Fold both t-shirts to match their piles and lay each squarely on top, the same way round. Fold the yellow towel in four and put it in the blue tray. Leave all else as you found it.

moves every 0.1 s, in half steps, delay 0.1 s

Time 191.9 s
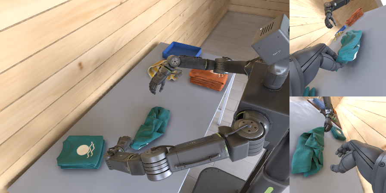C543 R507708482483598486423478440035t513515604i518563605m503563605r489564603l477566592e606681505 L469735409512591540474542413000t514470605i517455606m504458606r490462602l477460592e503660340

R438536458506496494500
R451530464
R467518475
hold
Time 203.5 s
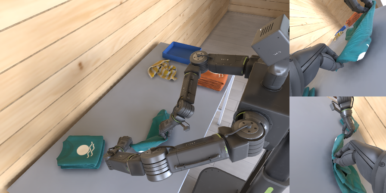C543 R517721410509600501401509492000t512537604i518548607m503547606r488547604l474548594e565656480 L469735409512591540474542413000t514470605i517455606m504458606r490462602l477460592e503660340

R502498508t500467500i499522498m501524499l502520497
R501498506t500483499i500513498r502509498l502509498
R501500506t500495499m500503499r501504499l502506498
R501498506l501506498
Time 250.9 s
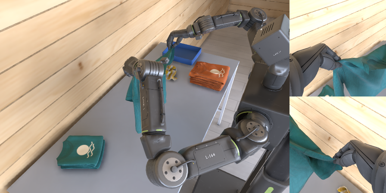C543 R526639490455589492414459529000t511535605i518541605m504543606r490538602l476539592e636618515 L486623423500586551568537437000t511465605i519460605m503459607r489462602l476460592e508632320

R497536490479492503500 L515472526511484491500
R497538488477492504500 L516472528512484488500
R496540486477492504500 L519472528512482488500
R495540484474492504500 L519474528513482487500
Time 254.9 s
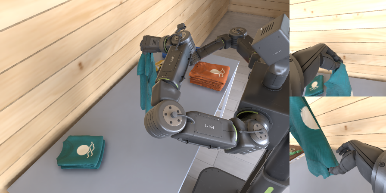C543 R515674468456557430411483542051t512508604i518571606m503572605r490572602l476573592e623645519 L497609446476566571594534499000t511465605i519460605m503459607r489462602l476460592e509610344

hold
R508500502497502502500
R519500512490506503500
R531500521484508505500
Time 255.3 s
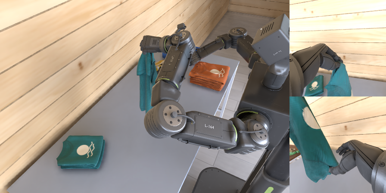C543 R515674468456556430411483543051t512508604i518571606m503572605r490572602l476573592e623645519 L497609446476566571594534499000t511465605i519460605m503459607r489462602l476460592e509610344

R540500528478512506500
R543502530474514506500
R543504530471514506500
R541504527469516507500
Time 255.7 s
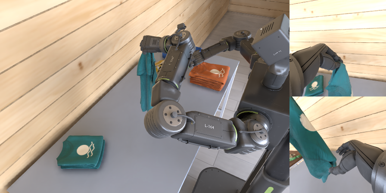C543 R520674472450547427414485549051t512508604i518571606m503572605r490572602l476573592e631650519 L497609446476566571594534499000t511465605i519460605m503459607r489462602l476460592e509610344

R539502523467516508500
R536502518468518509500
R534500515469518511500
R531500509472518512500
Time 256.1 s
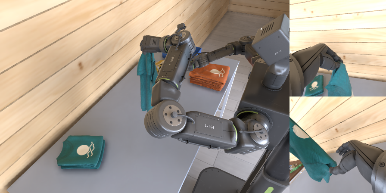C543 R526674476442532425420492559051t512508604i518571606m503572605r490572602l476573592e641658518 L497609446476566571594534499000t511465605i519460605m503459607r489462602l476460592e509610344

R529498506472516512500
R527498503474516511500
R522498498476514510500
R517498497482512508500
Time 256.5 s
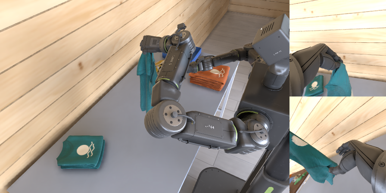C543 R531673478434517427426497567051t512508604i518571606m503572605r490572602l476573592e649667514 L497609446476566571594534499000t511465605i519460605m503459607r489462602l476460592e509610344

hold
R505498497
R503500498498502501500
hold
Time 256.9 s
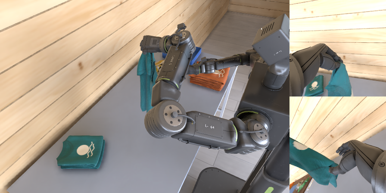C543 R532673478429509430429500571051t512508604i518571606m503572605r490572602l476573592e652673511 L497609446476566571594534499000t511465605i519460605m503459607r489462602l476460592e509610344

hold
hold
hold
R501498497
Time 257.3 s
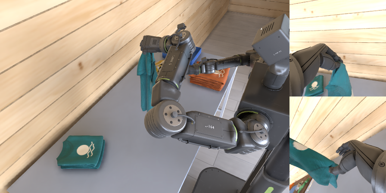C543 R533673478429509430430500571051t512508604i518571606m503572605r490572602l476573592e652673511 L497609446476566571594534499000t511465605i519460605m503459607r489462602l476460592e509610344

hold
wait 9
L500500496497498502500
L499500494492496502500e506486503
L499500494489496504500e513476502
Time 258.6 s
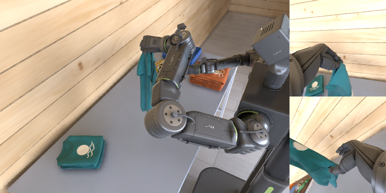C543 R532673478429509430430500571051t512508604i518571606m503572605r490572602l476573592e652673511 L496609446476567570594535499000t511465605i519460605m503459607r489462602l476460592e509610344

L500500493489494504500e517468501
L500500493487494505500e520466502
L500500493484494505500e521464504
L499502494484494505500e524462505
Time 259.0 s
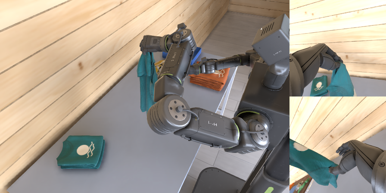C543 R532673478429509430430500571051t512508604i518571606m503572605r490572602l476573592e652673511 L496609445472571565593537500000t511465605i519460605m503459607r489462602l476460592e511606344

L499502494482492506500e525460506
L499502491483492507500e526460508
L499500491482492508500e527462507
L499500491481492507500e528462509
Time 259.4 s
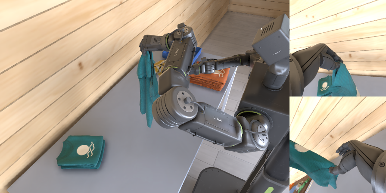C543 R532673478429509430430500571051t512508604i518571606m503572605r490572602l476573592e652673511 L495610444467576557592540500000t511465605i519460605m503459606r489462602l476460592e515599345

L499500491481492507500e530462512
L498500492481492507500e530462512
L499502491481492507500e531462514
L499502491481490507500e532464516
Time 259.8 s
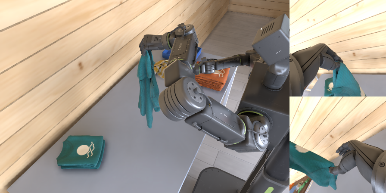C543 R532673478429509430430500571051t512508604i518571606m503572605r490572602l476573592e652673511 L495611443462580547590544499000t511465605i519460605m503459606r489462602l476460592e520593347

L499502491481490507500e533466517
L498502492481492507500e535468519
L498502492480492509500e535468519
L498502492480492509500e533470520
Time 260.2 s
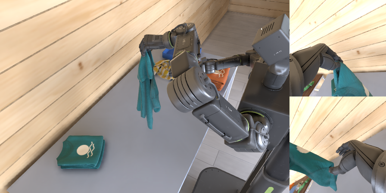C543 R532673478429509430430500571051t512508604i518571606m503572605r490572602l476573592e652673511 L494612442457583536588547498000t510465604i519460605m503459606r489462602l476460592e525588349

L499502491480490509500e532472523
L499502491481492507500e532474523
L498502492481492507500e532476523
L498502492481492507500e532478523
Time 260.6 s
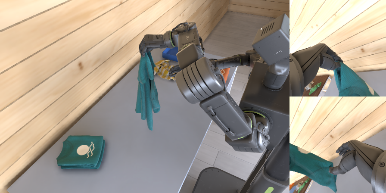C543 R532673478429509430430500571051t512508604i518571606m503572605r490572602l476573592e652673511 L493612440451584525586551497000t511465604i519460605m503459606r489462602l476460592e531583352

L498502492481492507500e531480526
L499502491483492507500e530482524
L499502491483492507500e529482525
L499502491483492507500e528484523
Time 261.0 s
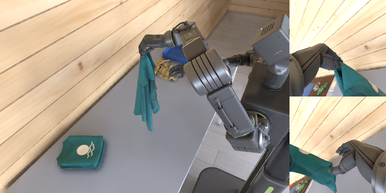C543 R532673478429509430430500571051t512508604i518571606m503572605r490572602l476573592e652673511 L493613439447584514584554495000t511465604i519460605m503459606r489462602l476460592e536579355

L498502492482492506500e526486524
L498502492484494505500e526488524
L499500494485494506500e525490522
L499500494487494505500
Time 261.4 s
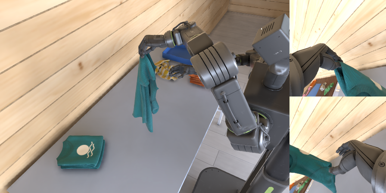C543 R532673478429509430430500571051t512508604i518571606m503572605r490572602l476573592e652673511 L492613438444583504583556494000t511465604i519460605m503459606r489462602l476460592e540577359

L499502494487494505500e518494519
hold
hold
hold
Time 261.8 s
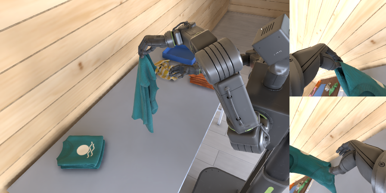C543 R533673478429509430430500571051t512508604i518571606m503572605r490572602l476573592e652673511 L492614438442582497582557492000t511465604i519460605m503459606r489462602l476460592e543576362

L501498495
hold
hold
hold
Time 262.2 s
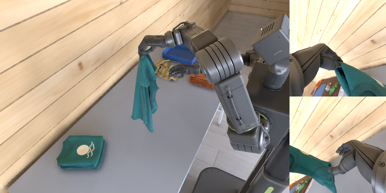C543 R532673478429509430430500571051t512508604i518571606m503572605r490572602l476573592e652673511 L492614437442582497581557492000t511465604i519460605m503459606r489462602l476460592e544576362

hold
L500500496
hold
hold
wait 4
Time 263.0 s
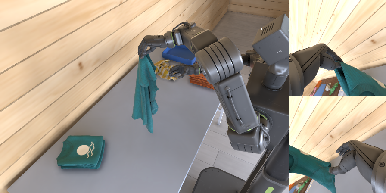C543 R532673478429509430430500571051t512508604i518571606m503572605r490572602l476573592e652673511 L492614437442582497581557492000t511465604i519460605m503459606r489462602l476460592e544576362

hold
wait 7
R504500491500506500500 L503498501
R507502484500512500500 L503498505
R509504476499518503500 L503498510
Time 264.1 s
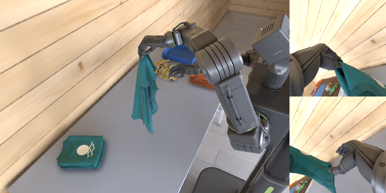C543 R533673478429509431430500572051t512508604i518571606m503572605r490572602l476573592e652674510 L492614437442582497581557492000t511465604i519460605m503459606r489462602l476460592e544576362

R508502474499520503500 L504498511
R509502472499522503500 L504498514
R507504473499524503500 L504498514
R506504471499526503500 L505500516
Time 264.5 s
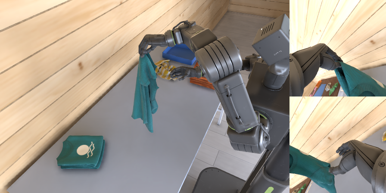C543 R534674474422508438438500578051t512508604i518571606m503572605r490572602l476573592e652681507 L492614440442582497582557492000t511465604i519460605m503459606r489462602l476460592e544576364

R502504468499528503500 L506500518e506500522
R501504467499528503500 L506500518e509500523
R499504466499530503500 L504498519
R496504465499530503500 L504498519
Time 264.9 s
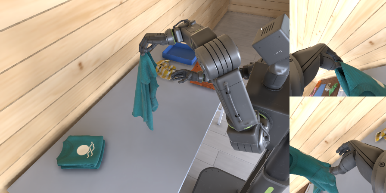C543 R534675470413507451450499587051t512508604i518571606m503572605r490572602l476573592e649692500 L493614443442582496582557492000t510465604i519460605m503459606r489462602l476460592e544576368

R493504465498530501500 L504498519
R490504467498530501500 L505498520
R488504468498530501500 L507498519
R484504470499530503500 L507498519
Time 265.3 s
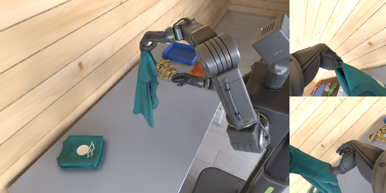C543 R533676466406506466466499594051t512508604i518571606m503572605r490572602l476573592e643705488 L493614447442582496582557492000t510465604i519460605m503459606r489462602l476460592e545577371

R483504471499530503500 L507500519e507504524
R480504470499530503500 L505498520e508504525
R477502469499530503500e445544400 L505498520e507504524
R474502471498530501500e446538388 L505498520e506506522
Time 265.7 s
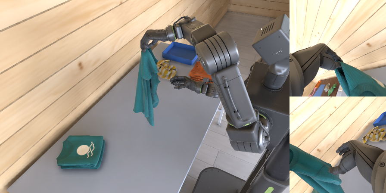C543 R530676462402504482482500598051t512508604i518571606m503572605r490572602l476573592e634714475 L494614450442582496582557492000t510465604i519460605m503459606r489462602l476460592e546577375

R471502471500530500500e448530392 L506498518
R470502469500528500500e447520406 L506498518
R470502469500526500500 L506498518
R471502471500524500500 L506500518
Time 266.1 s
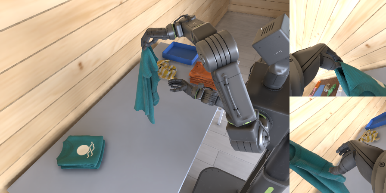C543 R525677458400504499499500600051t512508604i518571606m503572605r490572602l476573592e626719458 L494614454442582497582557492000t510465604i519460605m503459606r489462602l476460592e547578378

R470502473500524500500e453502428 L506500518
R470502473500522500500e453496440 L505500516
R474500476500520500500e454494457 L505498513
R483498482
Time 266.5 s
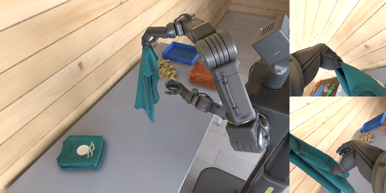C543 R520678455401504512512500599051t512508604i518571606m503572605r490572602l476573592e618720446 L495614457442582496582557492000t510465604i519460605m503459606r489462602l476460592e547579381

R491498489
L503498501
hold
hold
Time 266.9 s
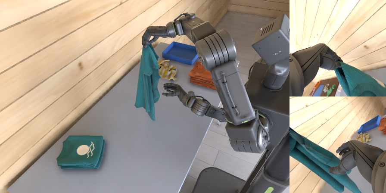C543 R517678453402504518518500598051t512508604i518571606m503572605r490572602l476573592e614719444 L495614458442582497582557492000t510465604i519460605m503459606r489462602l476460592e547580382

hold
hold
hold
L502498499
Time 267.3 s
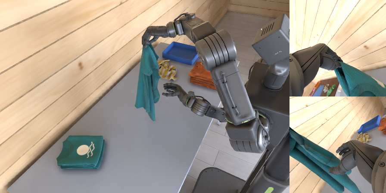C543 R517678453402504518518500598051t512508604i518571606m503572605r490572602l476573592e614719443 L495614458442582497582557492000t510465604i519460605m503459606r489462602l476460592e547580382

hold
hold
hold
hold
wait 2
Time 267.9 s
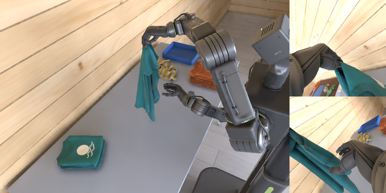C543 R517678453402504518518500598051t512508604i518571606m503572605r490572602l476573592e614719444 L495614458442582497582557492000t510465604i519460605m503459606r489462602l476460592e547580382

hold
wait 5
R492496502t500502500i500498500m500498500r500498500l500499500e487496510
R484494505t500505500l500498500e476492519
R474492506t500501500l500499500e464488530
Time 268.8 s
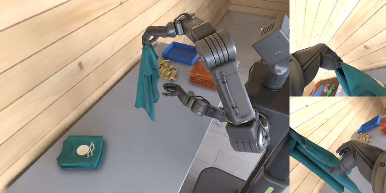C543 R517677453402504518518500598050t513508605i518570606m503571605r490571602l477573592e613719444 L495614458442582497581557492000t510465604i519460605m503459606r489462602l476460592e547580382

R467492508e461488525
R464492510t500499500e460486519
R461494509e461486521
R463496508e461484521
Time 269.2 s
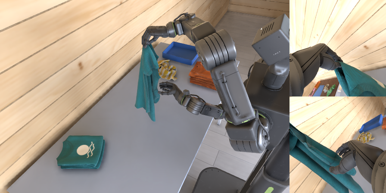C543 R511676454402504518518500598048t512509605i518569606m503570605r490570602l476572592e608717448 L495614458442582497582557492000t510465604i519460605m503459606r489462602l476460592e547580382

R462498506e462482527 L503498498
R466500506e466484520
R471498506e471486515
R480498502
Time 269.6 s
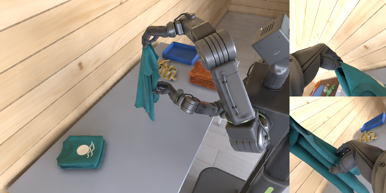C543 R505676456402504518518500598048t512509605i518569606m503570605r490570602l476572592e602714451 L495614458442582497582557492000t510465604i519460605m503459606r489462602l476460592e547580382

R491498501
hold
hold
hold
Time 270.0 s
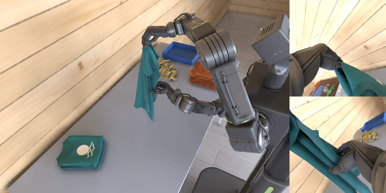C543 R503676456402504518518500598048t512509605i518569606m503570605r490570602l476572592e600713452 L495614458442582497582557492000t510465604i519460605m503459606r489462602l476460592e548580382

hold
hold
hold
hold
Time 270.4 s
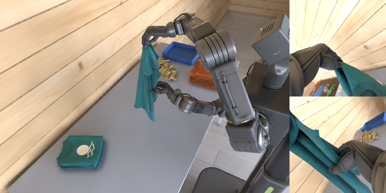C543 R503676456402504518518500598048t512509605i518569606m503570605r490570602l476572592e600713452 L495614458442582497582557492000t510465604i519460605m503459606r489462602l476460592e547580382

hold
hold
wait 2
Rt500504500i500496500m500496500r500496500l500498500
R503498498t500505500i500495500m500495500r500495500l500496500
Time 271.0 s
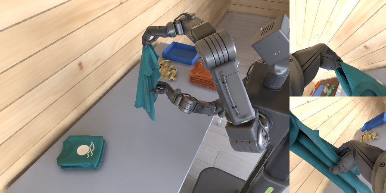C543 R503676456402504518518500598047t512510605i518569606m503570605r490570602l476572592e600713452 L495614458442582497582557492000t510465604i519460605m503459606r489462602l476460592e547580382

Ri500495500m500495500r500495500
R506500499t500504500i500495500m500495500r500495500l500497499
R506500499t500504500i500494500m500495500r500495500l500497499
R506500499t500504500i500494500m500495500r500495500l500496500
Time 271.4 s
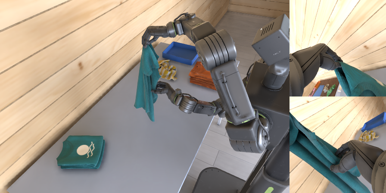C543 R503676456402504518518500598035t513515605i518562606m503563605r490563602l477567592e600713452 L495614458442582497582557492000t510465604i519460605m503459606r489462602l476460592e547580382

Rt500504500i500494500m500495500r500495500l500494500
R503498498t500504500i500494500m500495500r500495500l500494500
Rt500504500i500494500m500495500r500495500l500495500
Rt500505500i500494500m500495500r500495500l500495500
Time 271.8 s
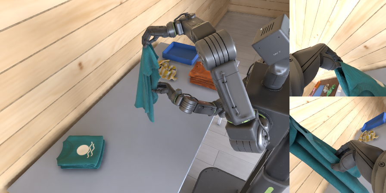C543 R504676456402504518518500598024t513520605i518555606m504557605r490557602l476560592e600714452 L495614458442582497582557492000t510465604i519460605m503459606r489462602l476460592e547580382

Rt500505500i500494500m500495500r500495500l500495500
Rt500505500i500494500m500495500r500495500l501495500
Rt500505500i500493500m500495500r500495500l501495500
Rt500505500i500493500m500495500r500495500l500495500
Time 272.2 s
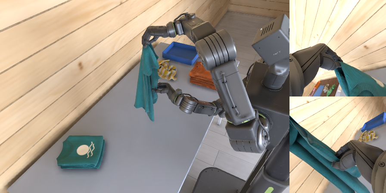C543 R504676456402504518518500598012t513525605i518548606m504551605r490551602l477554592e600714452 L495614458442582497582557492000t510465604i519460605m503459606r489462602l476460592e547580382

Rt500505500i500493499m500494500r500495500l500495500
Rt500505500i500493498m500494500r500495500l500495500
Rt500506500m500494500r500495500l500495500
Rt500507500m500494500r500495500l500495500
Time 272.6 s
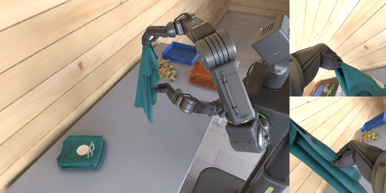C543 R504676456402504518518500598001t513529605i518542605m504544606r490545602l477548592e600714452 L495614458442582497582557492000t510465604i519460605m503459606r489462602l476460592e547580382

Rm500494499r500494500l500495500
Rt501517494i498490496m500495497l500494500
Rt503530487i497484493m501491495
Rt505538479i497479489m501489493
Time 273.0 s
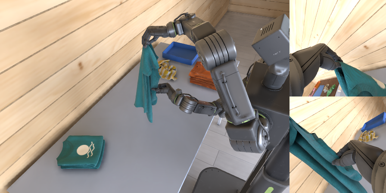C543 R504676456402504518518500598000t512530606i518542605m503542606r490539603l476542592e600714452 L495614458442582497582557492000t510465604i519460605m503459606r489462602l476460592e547580382

hold
hold
R506498506502494499500 L501498495500502500500
R508496514503488498500e521506511 L498500489502506499500
R511496519504482495500e531510517 L498500485502508499500
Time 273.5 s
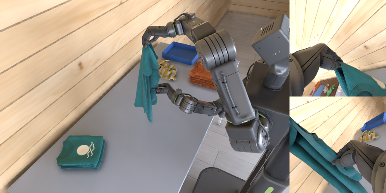C543 R504676456402504517517500599000t513530606i518541605m505542606r490538602l477540592e600714452 L495614458442582497582557492000t510465604i519460605m503459606r489462602l476460592e547580382

R512494521506480494500e533510520 L499500482503510498500
R512492521506478494500e531506533 L498498480502510496500
R513490522509476495500 L496500481502512496500
R514490524509474495500 L495500480501512497500
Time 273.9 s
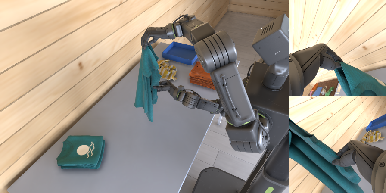C543 R505676459400507507507497600000t513531606i518541605m505542606r490538602l477540592e605715456 L494614456443582501582557489000t510465604i519460605m503459606r489462602l476460592e546579378

R514488524508474493500 L495502480501512497500
R514486524508472493500 L495502480502512496500e475502461
R514486524508472493500 L497502479502514496500e469506460
R513484525508470493500t504537480 L494502478503514498500e468506458
